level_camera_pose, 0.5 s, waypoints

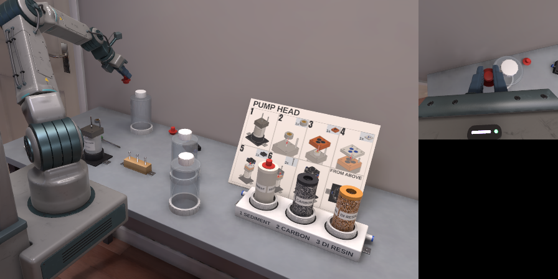R -314 453 1498, 44 72 54, 78 -1 -62, 16. Base. Camera 1497, 2 44 90, 100 -6 0
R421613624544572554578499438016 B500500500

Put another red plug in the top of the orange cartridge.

R455605589552572545566499425000
